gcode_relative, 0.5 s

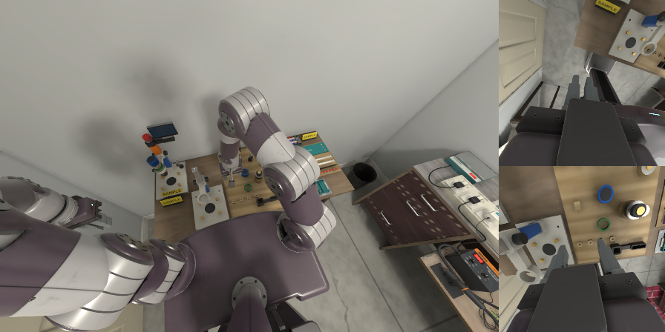R 400 -42 204, 12 0 -99, 0 -100 0, 58. L 231 373 416, 1 0 -100, 14 -99 0, 13. Base. Camera 7 -17 931, 50 -14 -86, -27 -96 0

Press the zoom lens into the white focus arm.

T1 G91 G1 X21.9 Y-104.4 Z-40.0 A0.3 B5.2 C-0.3 S57.5
T2 G91 G1 X0.3 Y-0.4 Z0.1
